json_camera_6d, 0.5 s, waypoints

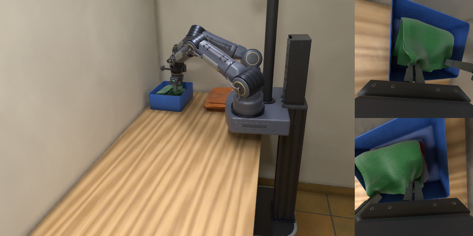R 15 -238 2152, 1 96 27, 50 -24 83, 4. L -13 -189 2035, -5 71 70, 28 -67 69, 4. Base. Camera 809, -5 -91 -41
{"right": {"position": [0.015, -0.238, 2.152], "rotation": [-0.866, -0.131, 0.482, 0.499, -0.242, 0.832], "gripper": 0.004}, "left": {"position": [-0.013, -0.189, 2.035], "rotation": [-0.958, -0.235, 0.167, 0.284, -0.665, 0.691], "gripper": 0.004}, "base": [0.000, 0.000, 0.000]}

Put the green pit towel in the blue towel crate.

{"right": {"position": [0.005, -0.247, 2.149], "rotation": [-0.867, -0.102, 0.487, 0.498, -0.212, 0.841], "gripper": 0.000}, "left": {"position": [-0.030, -0.204, 2.029], "rotation": [-0.946, -0.279, 0.163, 0.309, -0.634, 0.709], "gripper": 0.004}, "base": [0.000, 0.000, 0.000]}
